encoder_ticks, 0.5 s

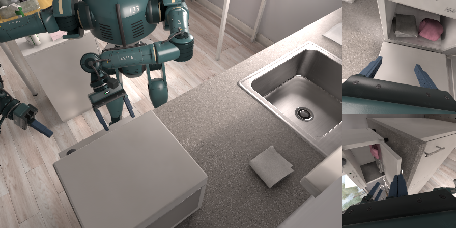R joints 91 75 -99 98 -43 42 -150, 521 -280 109, 44 71 -54, -29 -46 -84, 1. L joints 96 0 -88 82 60 -104 103, 531 -29 151, 54 27 -79, 45 -89 0, 88. Torso joints 399. Base. Camera 1064 92 848, -61 7 -79, 13 99 -2
3084,2906,926,3163,1554,2520,341,1,3144,2048,1048,2981,2726,867,3225,88,399,0,0,2048

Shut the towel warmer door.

3003,2894,893,3224,1554,2388,302,5,3284,2216,977,3256,2933,905,3354,88,399,0,0,2048
